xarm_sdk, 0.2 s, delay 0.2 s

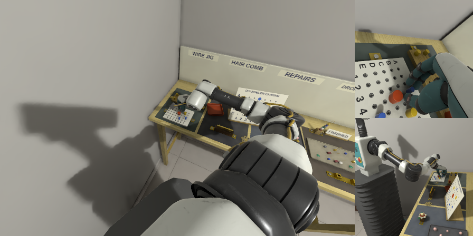R 450 -426 879, 13 -5 -99, 92 -37 14, 12, tips 15 34 124, 24 61 125, 6 61 125, -10 41 63, -22 40 57. Base. Head -40 49. Camera 70 -56 1436, 47 -42 -77, -64 -76 2
arm.set_servo_cartesian([449.7, -425.8, 879.0, 172.0, 0.0, 67.9])
arm.set_gripper_position(106)
arm.move_thumb(14.8, 34.1, 124.3)
arm.move_index(23.8, 61.1, 125.5)
arm.move_middle(6.2, 61.1, 125.4)
arm.move_ring(-10.1, 41.3, 63.2)
arm.move_little(-22.0, 40.0, 56.8)
base.move(0.0, 0.0, 0.0)
head.move(-40.2, 48.6)

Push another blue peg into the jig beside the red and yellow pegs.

arm.set_servo_cartesian([449.5, -426.5, 888.0, 172.0, 0.1, 67.9])
arm.set_gripper_position(132)
arm.move_thumb(15.0, 30.6, 124.3)
arm.move_index(24.1, 61.3, 125.4)
arm.move_middle(6.2, 60.0, 125.7)
arm.move_ring(-10.1, 41.3, 65.6)
arm.move_little(-22.0, 40.2, 57.5)
